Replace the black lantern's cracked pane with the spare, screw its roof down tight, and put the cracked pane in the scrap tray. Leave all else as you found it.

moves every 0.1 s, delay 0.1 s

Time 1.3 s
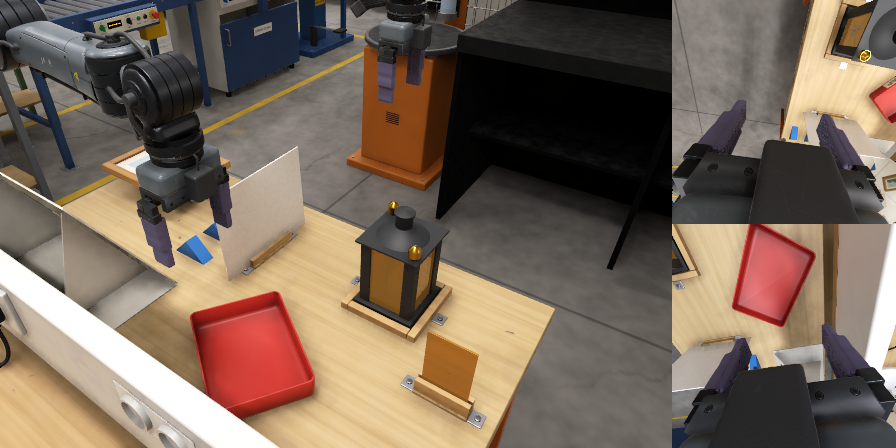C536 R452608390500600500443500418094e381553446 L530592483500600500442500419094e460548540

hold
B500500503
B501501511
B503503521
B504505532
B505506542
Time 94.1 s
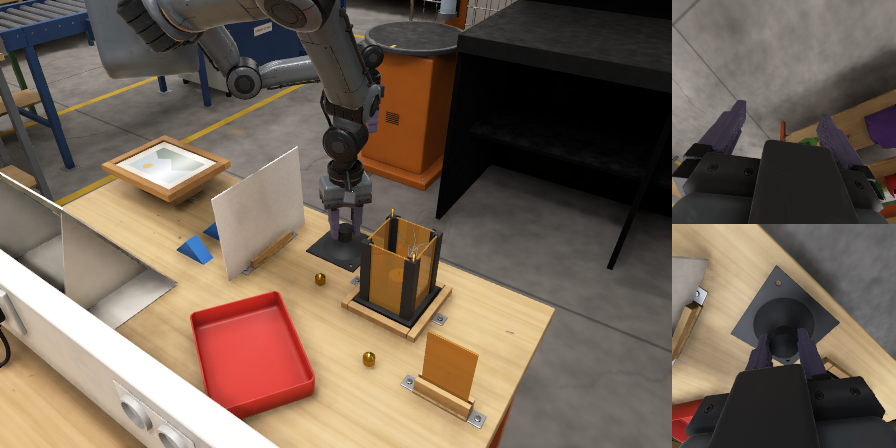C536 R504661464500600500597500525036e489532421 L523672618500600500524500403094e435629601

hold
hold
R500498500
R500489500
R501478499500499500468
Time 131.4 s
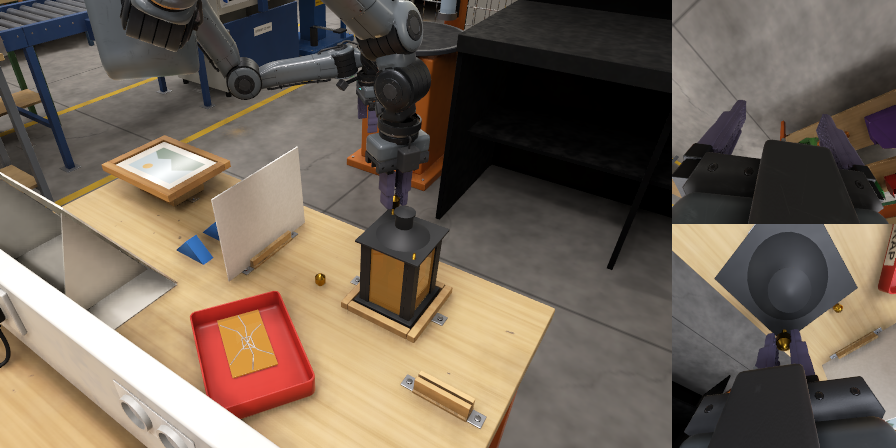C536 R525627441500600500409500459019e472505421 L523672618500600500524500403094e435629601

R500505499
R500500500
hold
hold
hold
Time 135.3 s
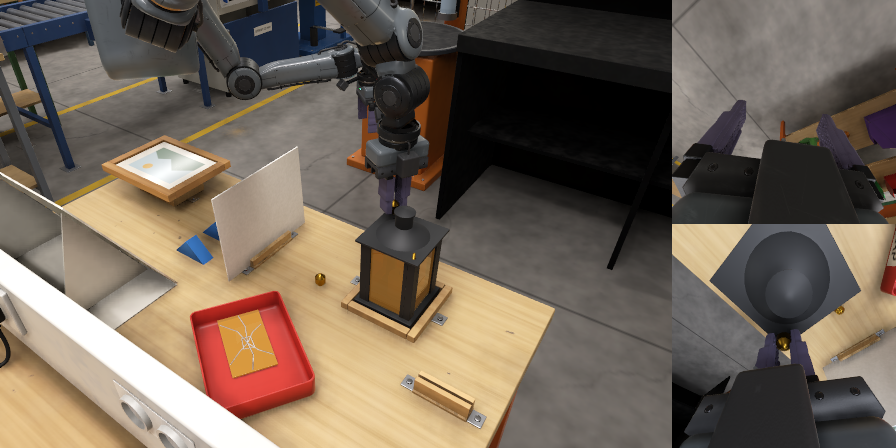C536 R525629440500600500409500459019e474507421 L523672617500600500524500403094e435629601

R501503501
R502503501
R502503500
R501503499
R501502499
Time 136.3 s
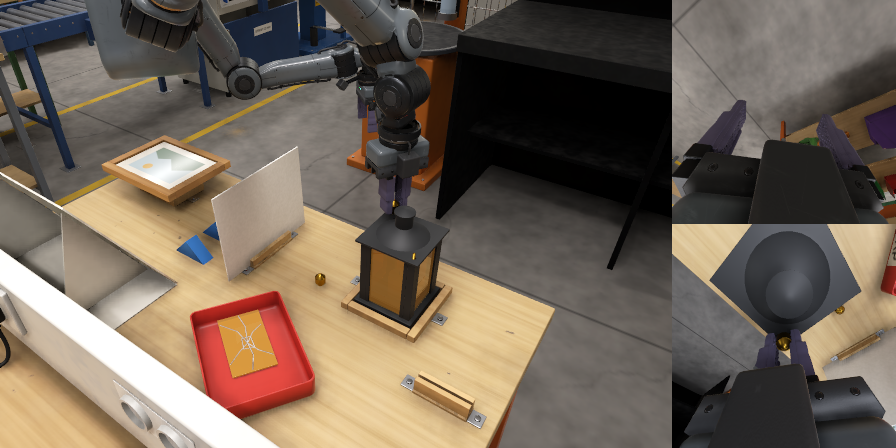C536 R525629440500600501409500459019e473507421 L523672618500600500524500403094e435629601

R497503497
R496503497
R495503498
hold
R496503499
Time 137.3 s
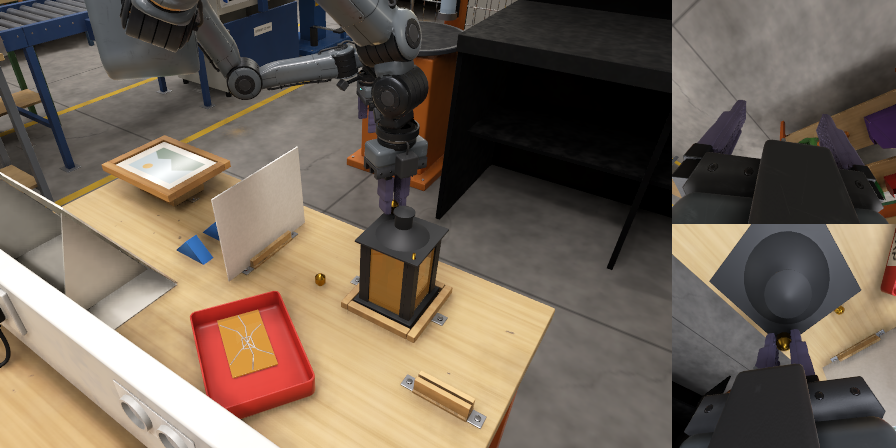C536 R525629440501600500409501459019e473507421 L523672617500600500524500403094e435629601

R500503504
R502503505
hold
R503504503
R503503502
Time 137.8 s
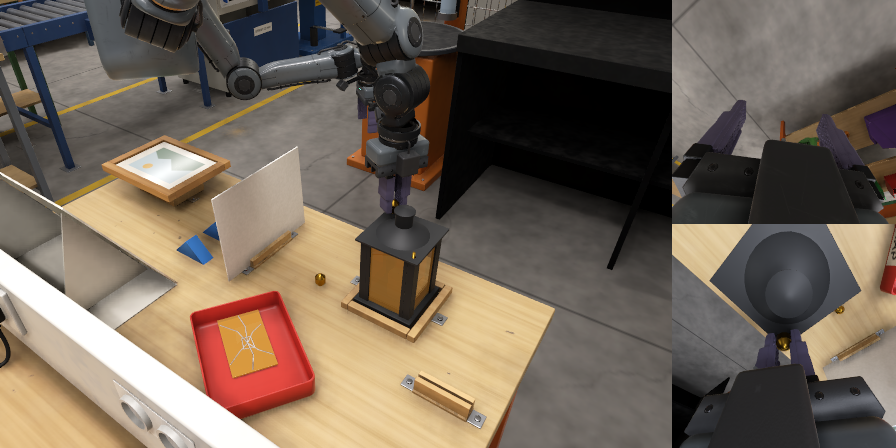C536 R525629441500600499409500459019e474507422 L523672617500600500524500403094e435629601

R503503500
R503502499
R503502498
R504502497
R504502496
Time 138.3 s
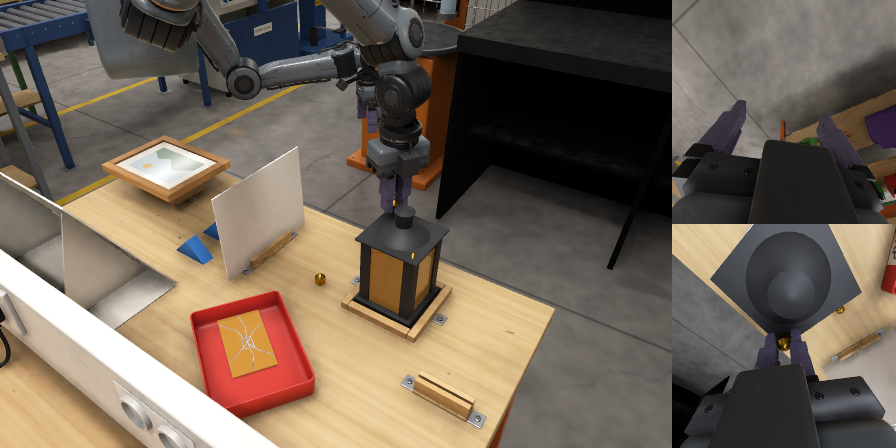C536 R526629441499600500409500459019e474507422 L523672618500600500524500403094e435629601

R503502495
R502502495
R500502494
R498502494
R498502493
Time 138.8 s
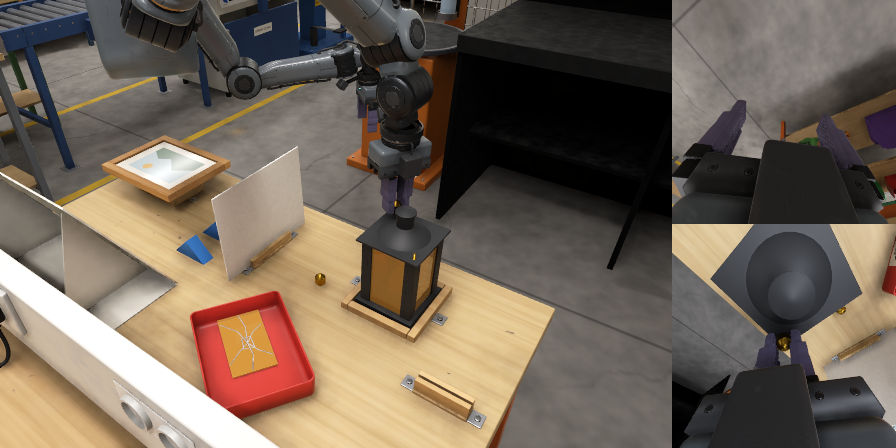C536 R526629440500600501409500458019e474507421 L523672618500600500524500403094e435629601

R497502494
R496503495
R496503495
R495503496
R495503496
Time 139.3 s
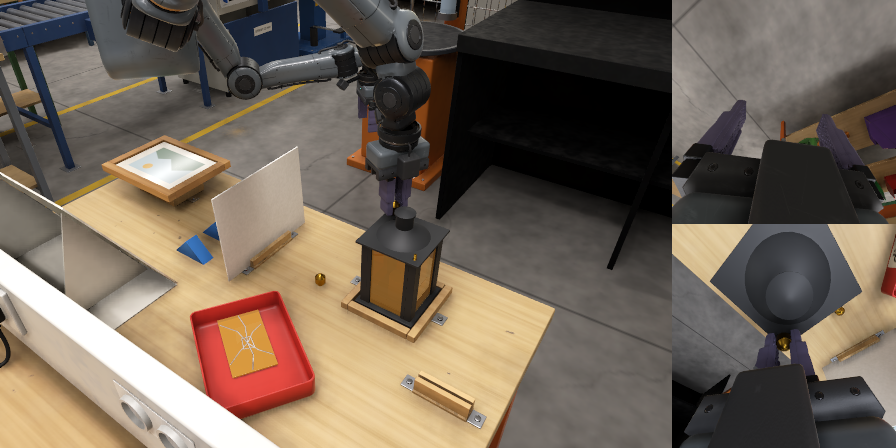C536 R525629440500600501409501458019e473507420 L523672618500600500524500403094e435629601

R494504497
R493504498
R492504499
R492504499
R492504498
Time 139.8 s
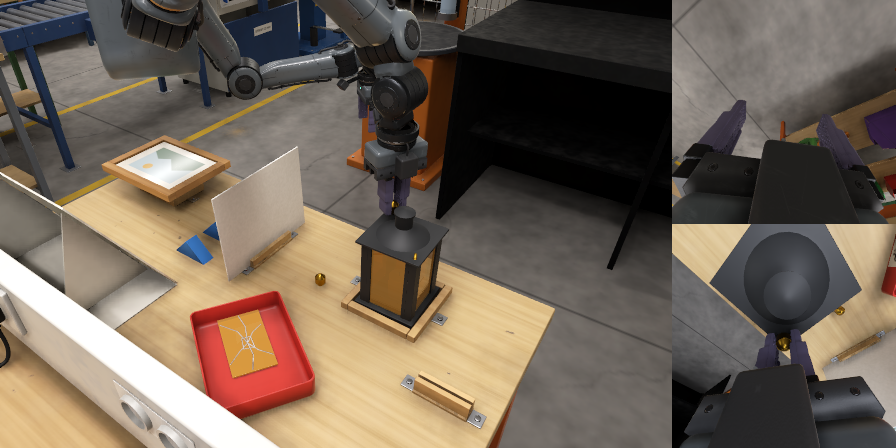C536 R525629440501600501409502458019e472507420 L524672618500600500524500403094e435629601

R493505499
hold
R493505500
R493505501
R493505502
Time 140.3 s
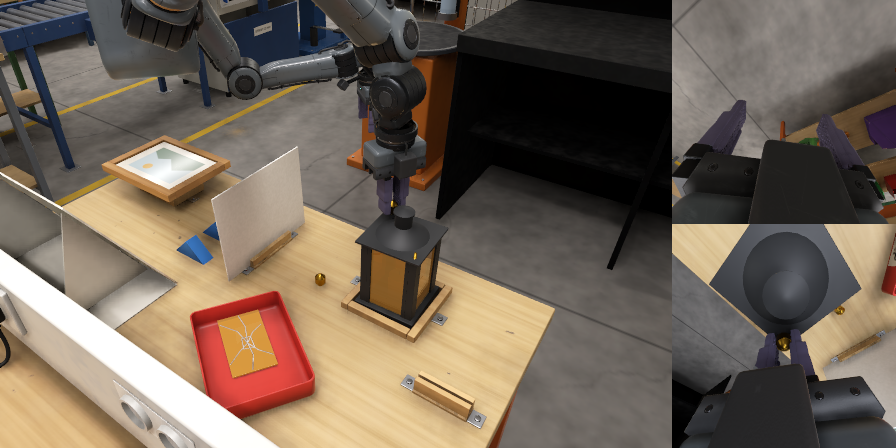C536 R525629440502600501409502459019e472507420 L524672618500600500524500403094e435629601

R494505503
R495505504
R497505505
R498504505
R499504506
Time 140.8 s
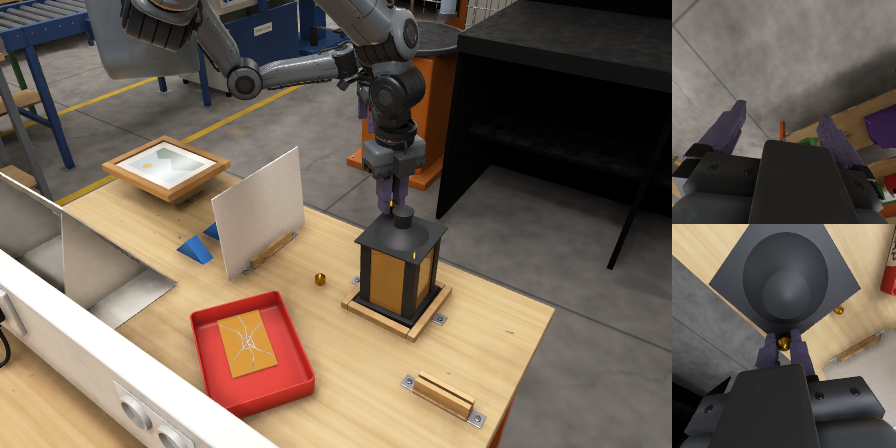C536 R524629440501600499409501459019e473507421 L523672617500600500524500403094e435629601

R499504507
R500504507
R501504507
R501504506
R501504504
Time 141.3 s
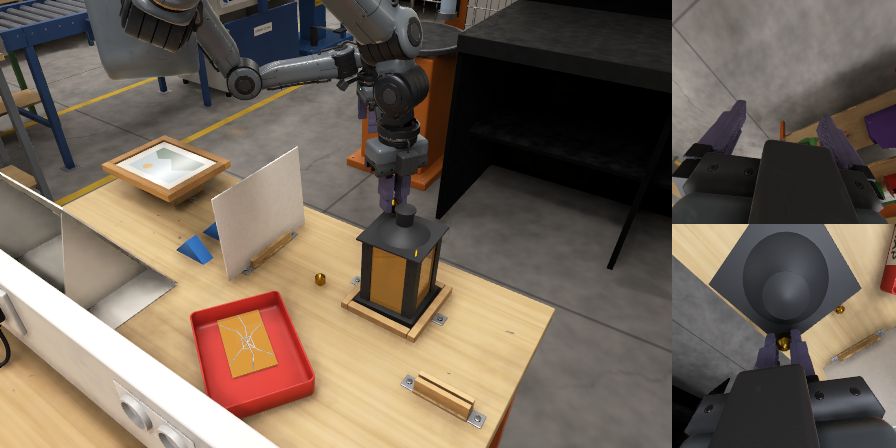C536 R525629441500600499409499459019e475507422 L523672617500600500524500403094e435629601

hold
R501503502
R502503501
R503503501
R502503500
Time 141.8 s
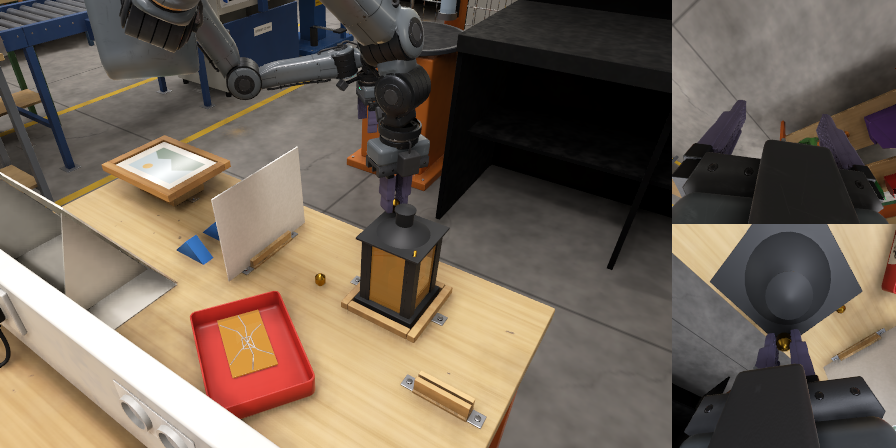C536 R526629441500600500409500459019e474507422 L523672618500600500524500403094e435629601

R500503500
R500502501
hold
R500502501
hold
R500503501
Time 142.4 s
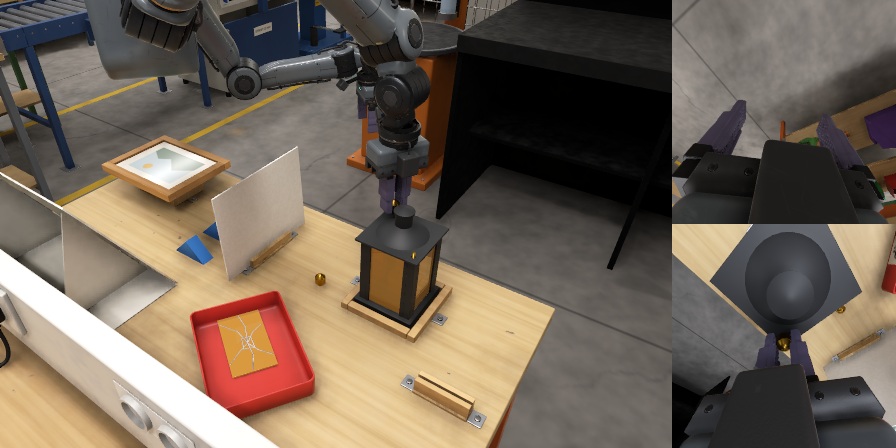C536 R525629441500600500409500459019e474507421 L523672618500600500524500403094e435629601

R499504501
hold
R500504500
R501503499
R502503498
R503503497
R503503496
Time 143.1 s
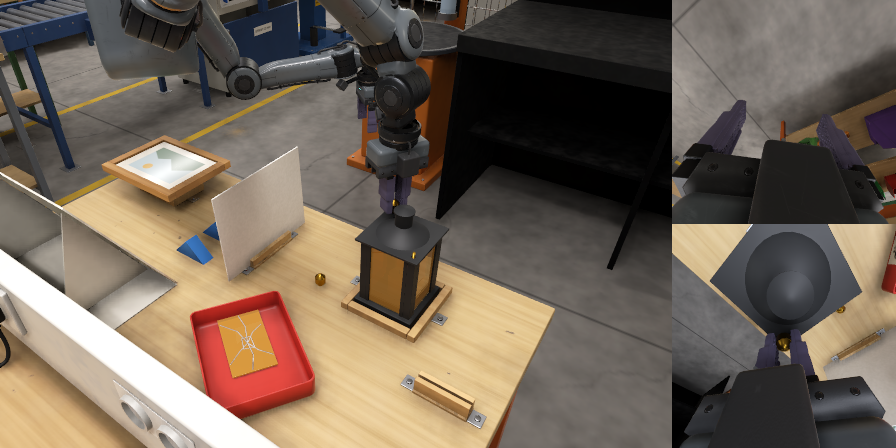C536 R526629441500600501409500459019e474507421 L523672618500600500524500403094e435629601

R504502495
R503502494
R502502494
R500502494
R499502493
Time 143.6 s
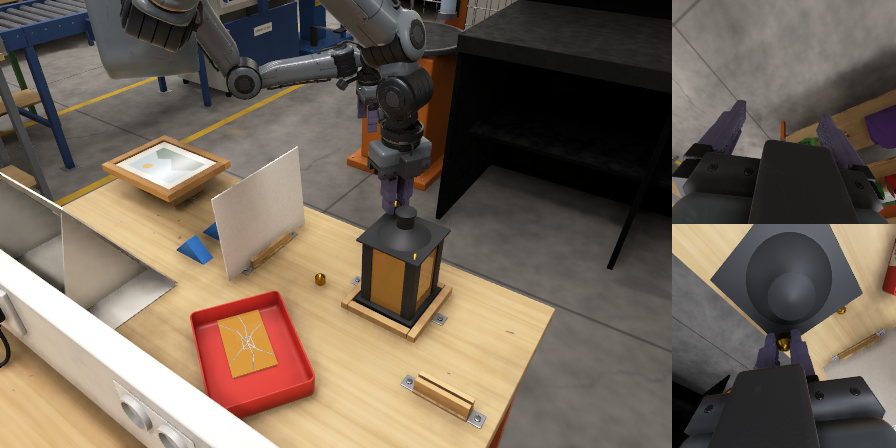C536 R526629440500600501409500458019e474507421 L523672618500600500524500403094e435629601

R499502494
R499503497
R498503498
R498503499
R498503500
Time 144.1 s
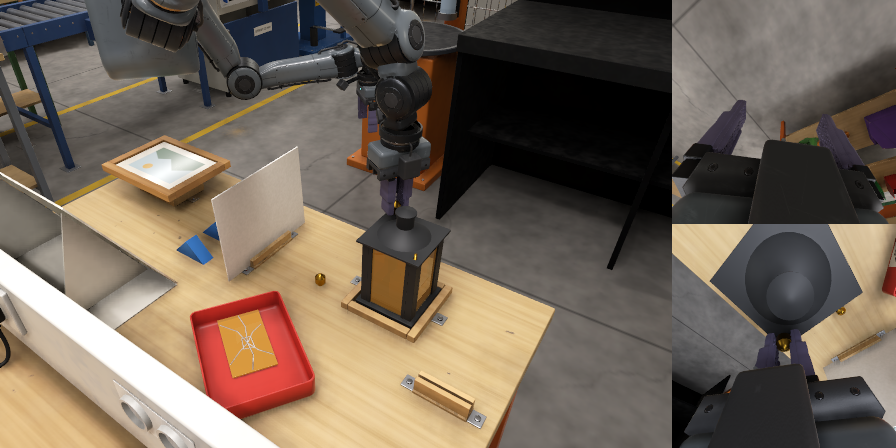C536 R526629440500600501409501459019e473507421 L523672618500600500524500403094e435629601

R498503501
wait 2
R497503500
R496504500
hold
R495504500
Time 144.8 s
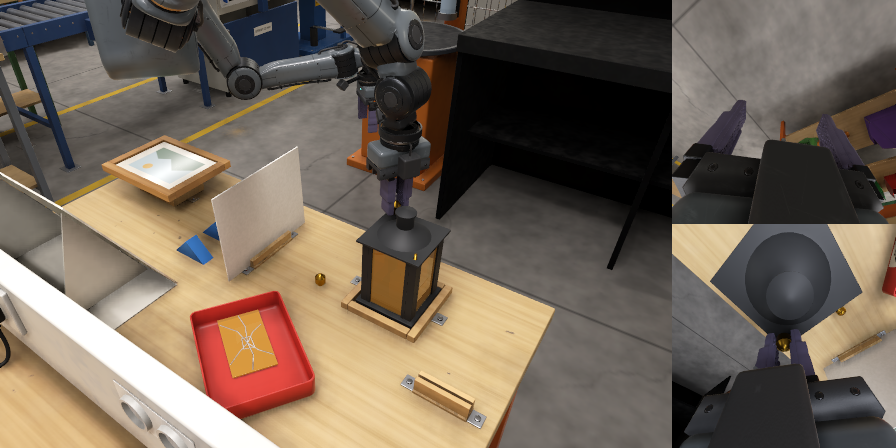C536 R526629440501600500409501459019e474507421 L523672618500600500524500403094e435629601

R494504499
R493504499
R493504499
R493504499
R493504498
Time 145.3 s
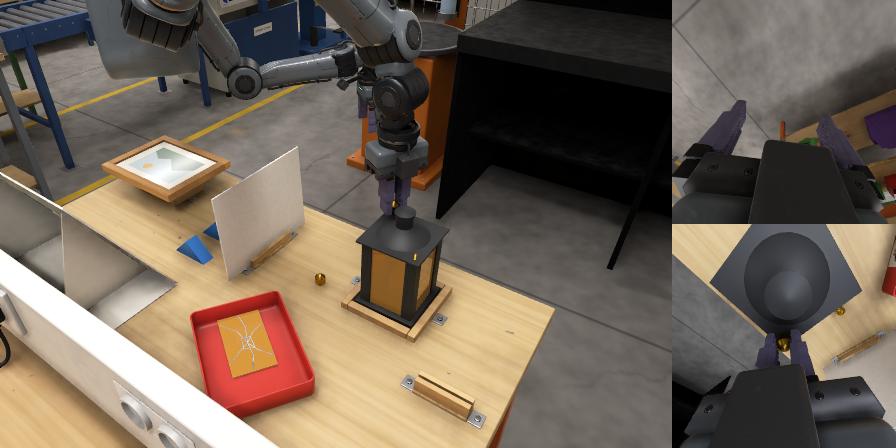C536 R525629440501600500409501459019e473507420 L524672618500600500524500403094e435629601

hold
R494504499
hold
R494505500
R493505500
R493504501
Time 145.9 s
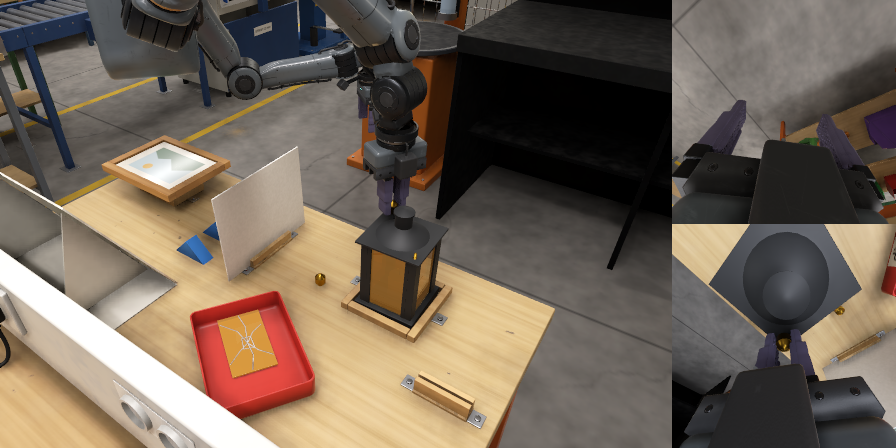C536 R525629440501600500409501459019e473507420 L524672618500600500524500403094e435629601

R493504501
R493505502
R493505503
R494505504
R495505505
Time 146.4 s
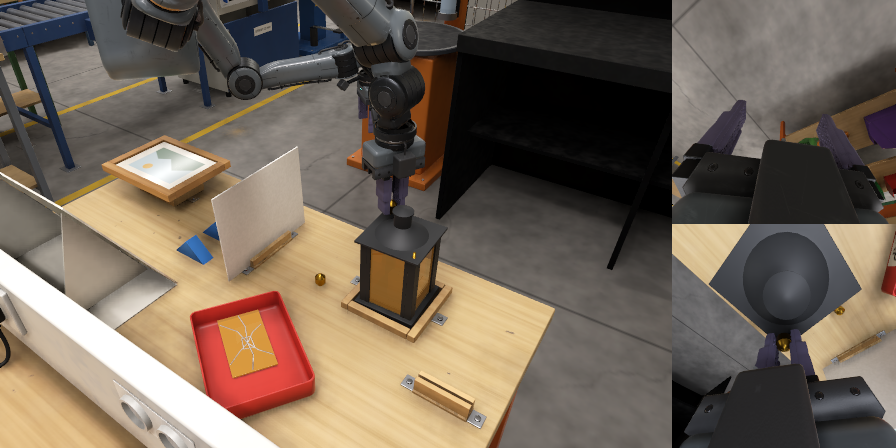C536 R524629440502600500409502459019e472507420 L524672617500600500524500403094e435629601

R496505506
R497504506
R498504507
R499504508
R500504509
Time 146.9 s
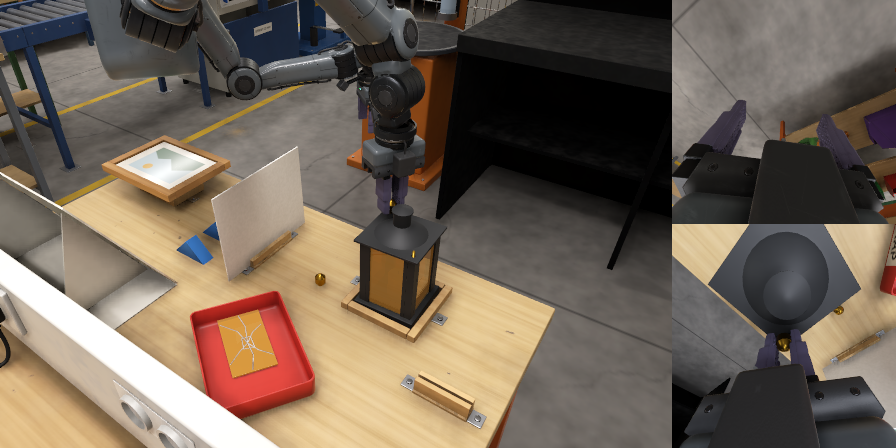C536 R524629441501600499409500459019e473507421 L523672617500600500524500403094e435629601

R500504508
R500504506
R500504505
R500504504
hold
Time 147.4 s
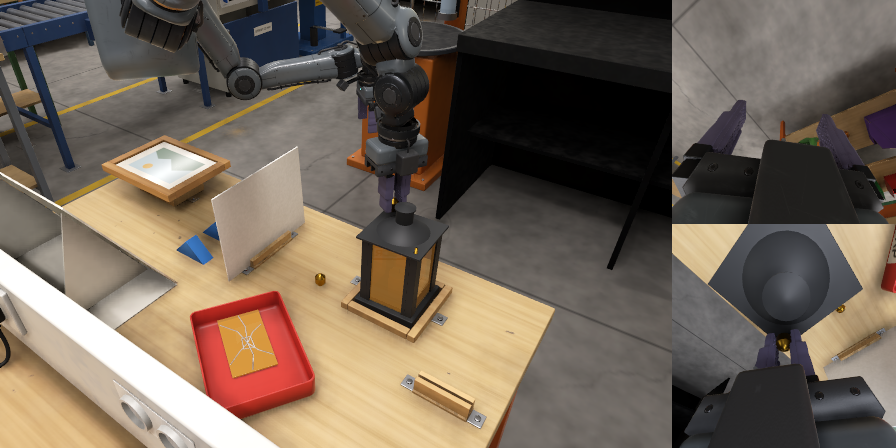C536 R525629442500600499409499459019e475507422 L523672617500600500524500403094e435629601

R500503503
R501503503
R501503503
R501504503
R502503502
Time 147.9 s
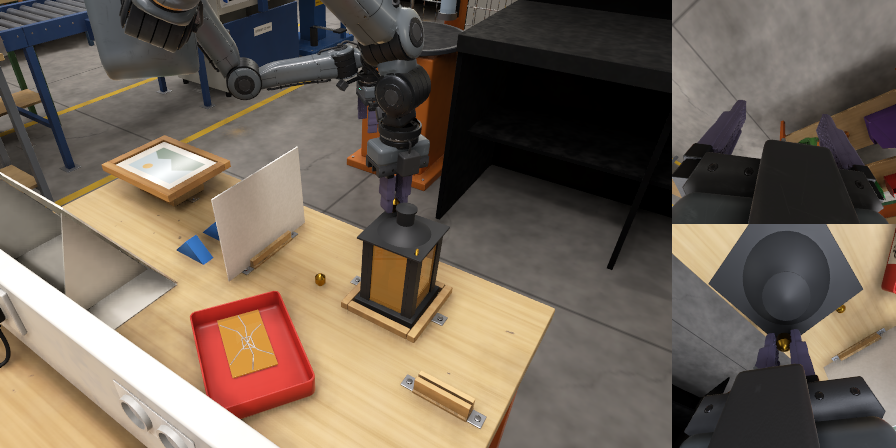C536 R526629442500600499409499459019e475507422 L523672617500600500524500403094e435629601

R503503501
R503503500
R501503500
R500502501
hold
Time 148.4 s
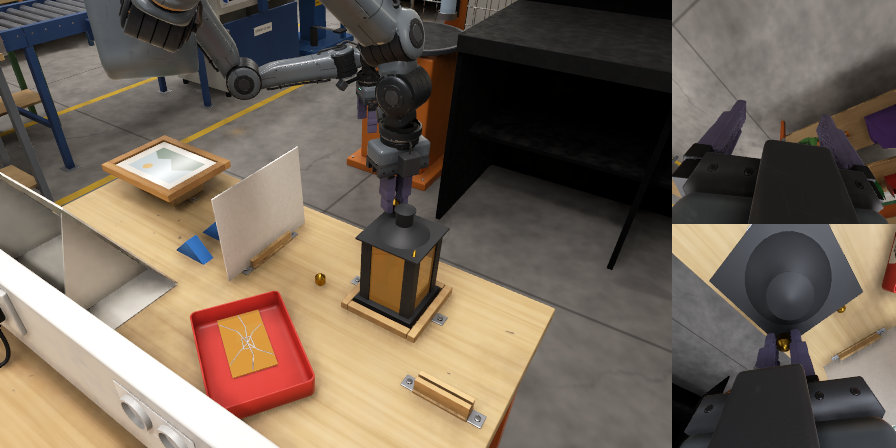C536 R526629441500600500409500459019e474507422 L523672618500600500524500403094e435629601

R500502502
hold
R499503501
R499503501500501500500
R500504502
R499503501
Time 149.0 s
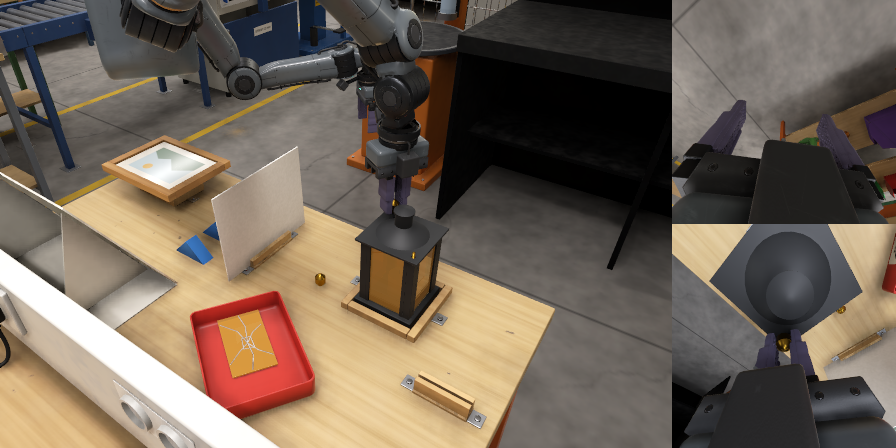C536 R525629441500600500409500459019e474507421 L523672618500600500524500403094e435629601

R500503501
R501503500
R502503499
hold
hold
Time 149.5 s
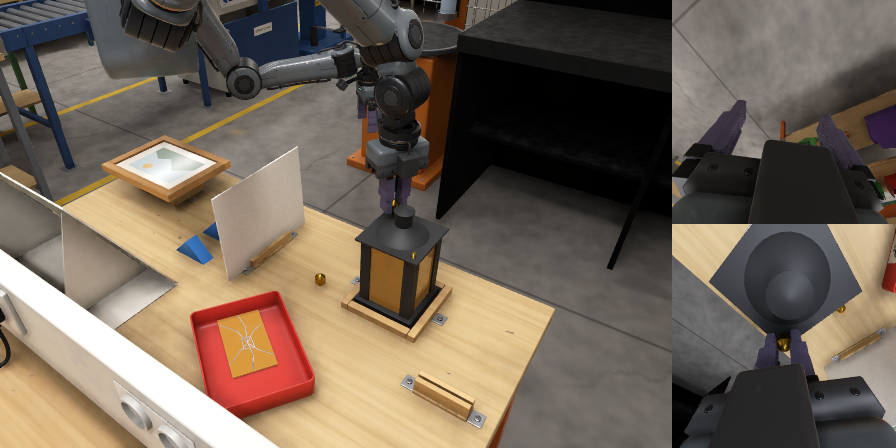C536 R525629441500600500409500460019e474507421 L523672618500600500524500403094e435629601

R501501499500522500500
R502502499500546499500
R502502498500554500500
R502502498500555500500
R502502498499555499500
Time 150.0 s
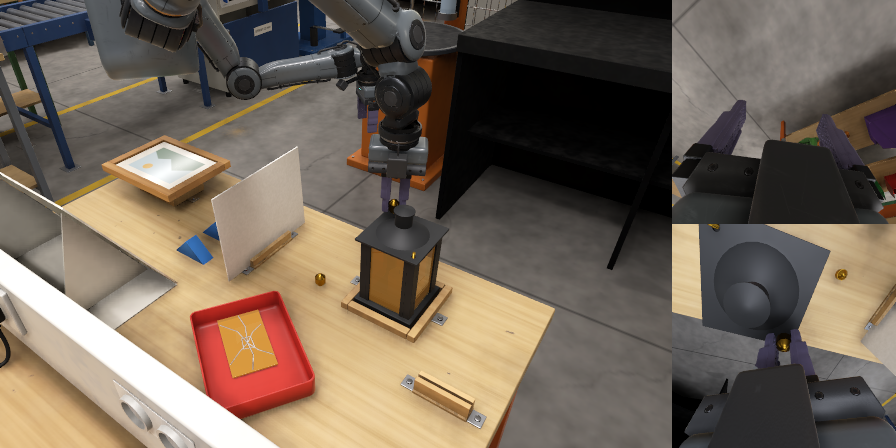C536 R526630441500600500403499523019e473511417 L523672618500600500524500403094e435629601

R502502498499555500500
R502502498500556500500
R501502498499556499500
R501502498499556500500
R501502498500555500500
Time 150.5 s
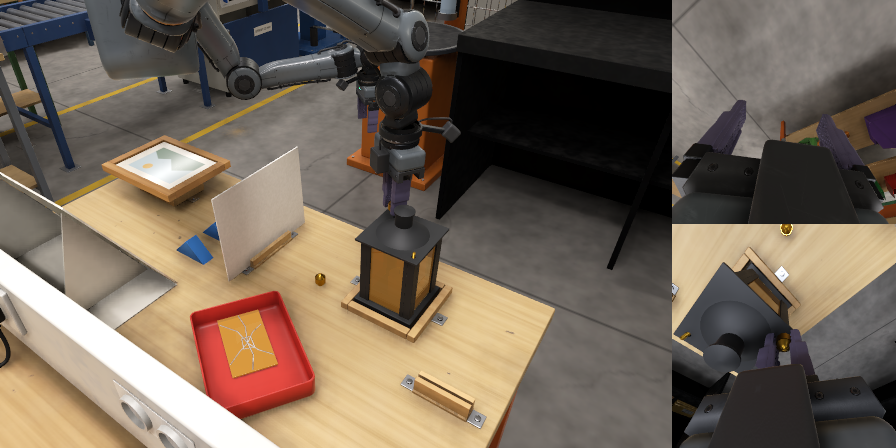C536 R526630441500600500473500596019e471518411 L523672618500600500524500403094e435629601

R501502498500555500500
R501502499499556500500
R501502499499556500500
R501502499500555500500
R501502499500555500500
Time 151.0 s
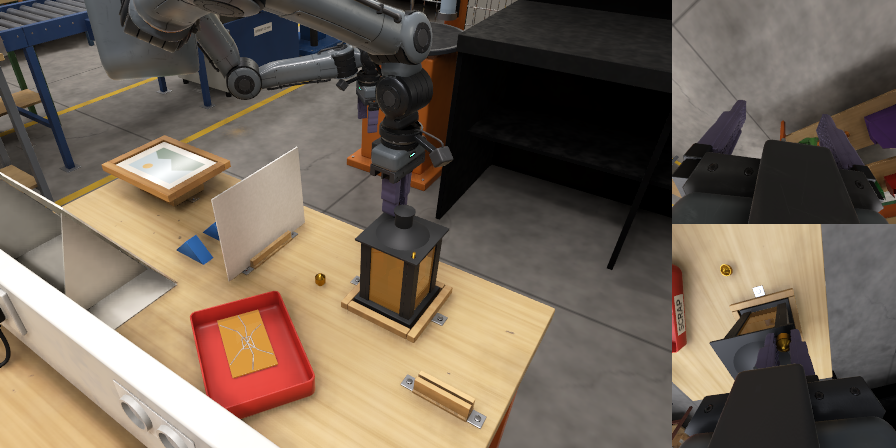C536 R526630440499600500570500571019e470525407 L523672618500600500524500403094e435629601

R501502499500555500500
R501502499500556500500
R501502500500556500500
R501502500500556500500
R501502500500555500500
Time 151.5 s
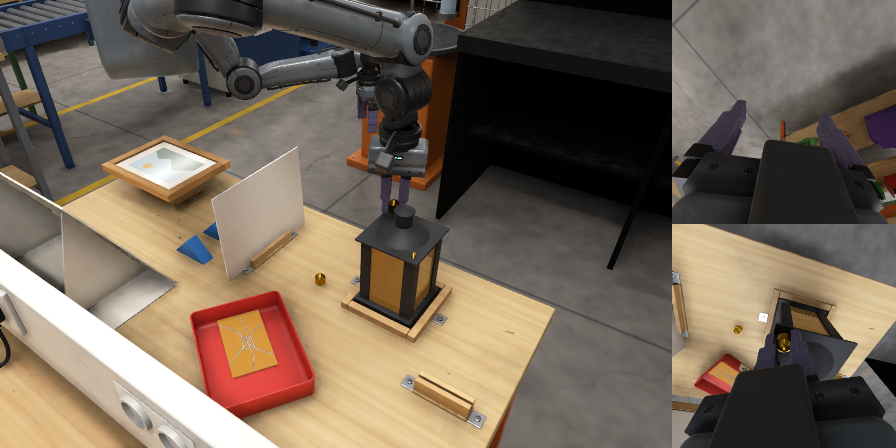C536 R526630440500600500596500474019e469530404 L523672618500600500524500403094e435629601

R501502500500555500500
R502502500500556500500
R502502500500556500500e501509498
R502502500500555500500
R502502499500555500500
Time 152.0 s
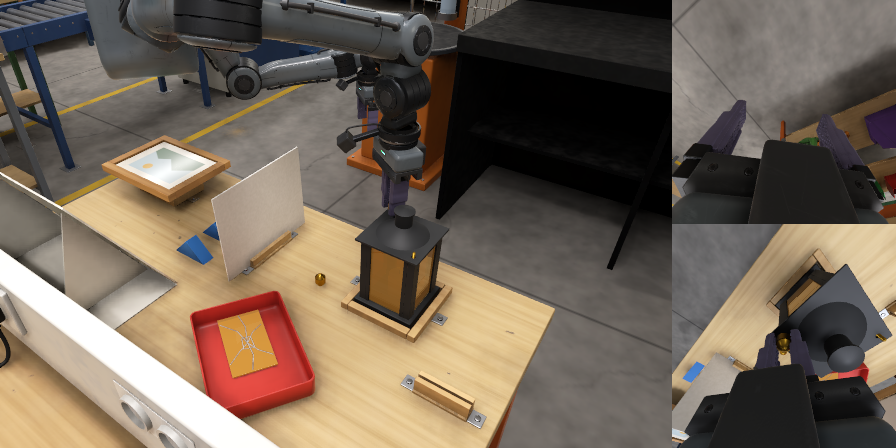C536 R525630441500600500525500403019e468534403 L523672618500600500524500403094e435629601

R502502499500552500510
R502502499500532500509
R502502499500511500500
hold
hold
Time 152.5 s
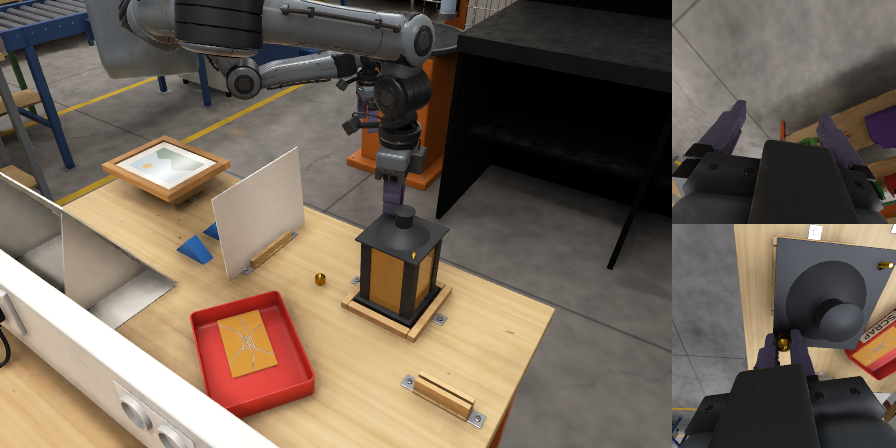C536 R526630441500600501466501406025e468536402 L523672618500600500524500403094e435629601

hold
R501502499499496499500
R501502498499477499500
R502501498500456500500
R503502499501446500500e501499501
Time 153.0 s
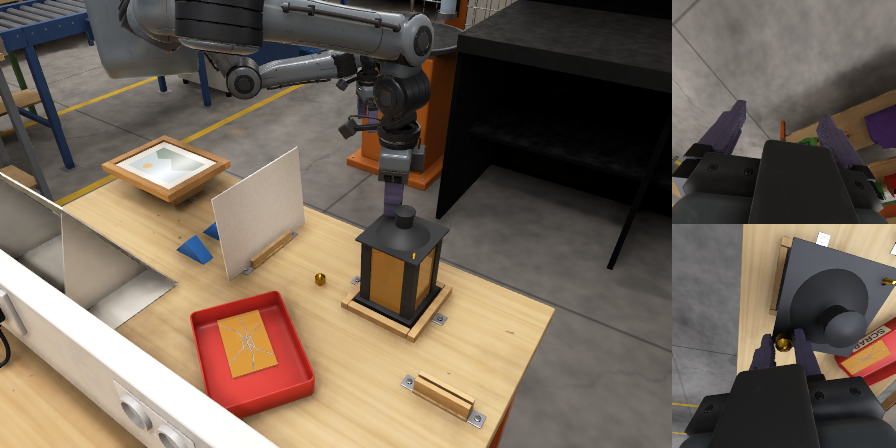C536 R525630440500600500489500401028e468535403 L523672618500600500524500403094e435629601

R501502500500445500500
R500501501500445500500
R501501501501445500500
R503501501501445499500
R501501500500445499500
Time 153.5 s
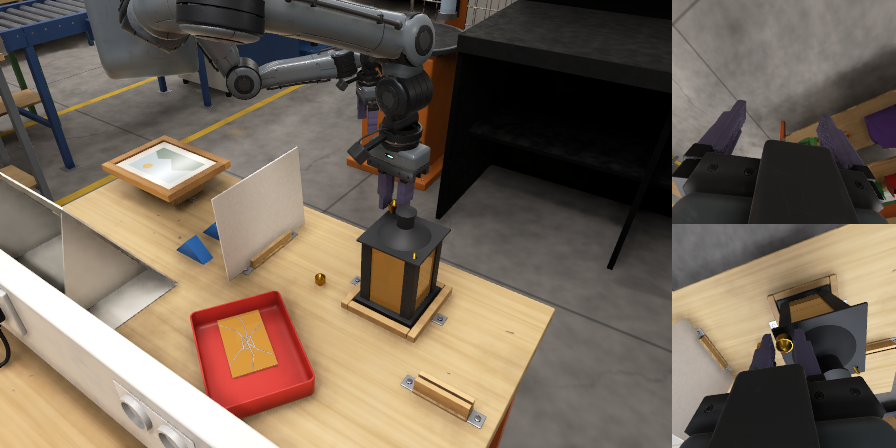C536 R526630440499600500581501441028e469532404 L523672618500600500524500403094e435629601

R500500500500445500500
R500500500500445500500e500494502
R500500500500445500500
R500500500500445500500
R500500500500445500500
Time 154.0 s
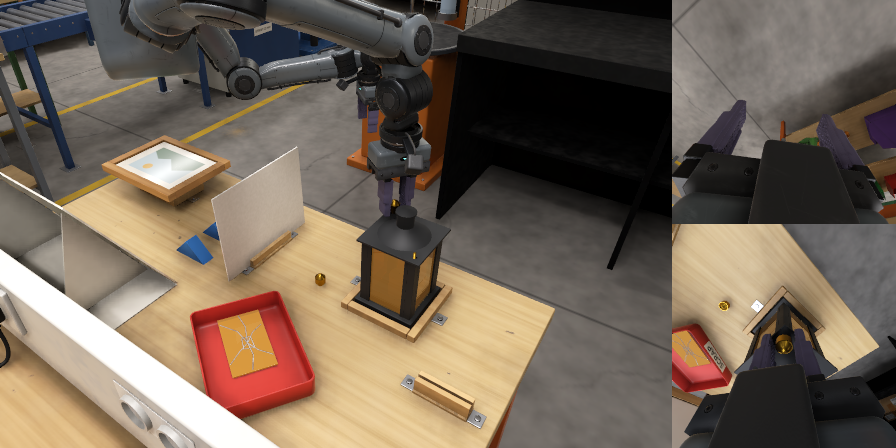C536 R526630440500600500591501542028e470528406 L523672618500600500524500403094e435629601

R500500500500446500500
R500500500501446500500
R500500500500445500500
R502501499500445499500
R501501500500445500500
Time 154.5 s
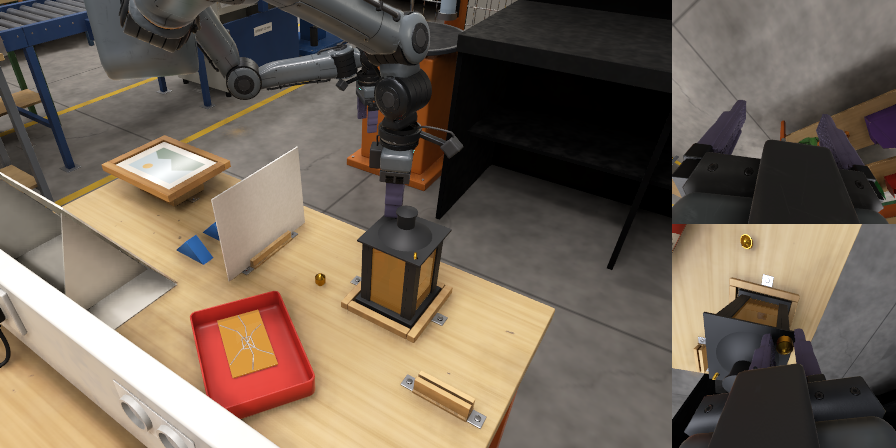C536 R526630440500600499508501600028e471521409 L523672618500600500524500403094e435629601

R500500500500445500500
R500500500501445500500
R501500500501445500500
R504501500500445499500e503491508
R502501500500445499500
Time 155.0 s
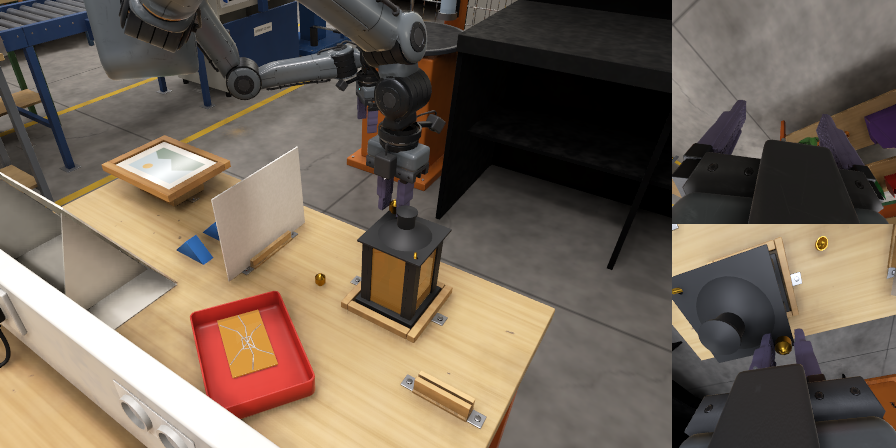C536 R526630440500600500417500556028e472514414 L523672618500600500524500403094e435629601

R500500501501445500500
R499500500500446500500
R500500500500450500485
R500499500500469500500
R500500500500489500500
